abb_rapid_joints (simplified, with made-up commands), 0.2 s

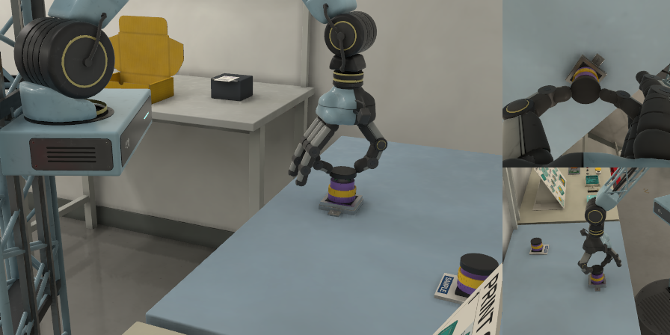R joints -47 37 -45 123 44 38 141, 586 91 80, 0 0 -100, -98 -17 0, 46, tips 0 -37 159, 30 95 176, 0 32 161, -30 96 176. Torso joints 483. Camera 402 -1129 507, 0 94 -33, 100 1 1
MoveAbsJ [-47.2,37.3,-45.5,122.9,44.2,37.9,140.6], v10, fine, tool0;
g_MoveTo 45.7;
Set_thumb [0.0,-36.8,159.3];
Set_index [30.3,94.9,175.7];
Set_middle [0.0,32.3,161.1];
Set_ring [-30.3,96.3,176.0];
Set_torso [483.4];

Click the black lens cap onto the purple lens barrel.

MoveAbsJ [-46.7,37.7,-44.9,123.0,44.7,37.5,140.1], v30, fine, tool0;
g_MoveTo 31.1;
Set_thumb [0.0,-21.8,152.8];
Set_index [30.3,96.8,175.7];
Set_middle [0.0,9.3,151.1];
Set_ring [-30.3,97.0,174.9];
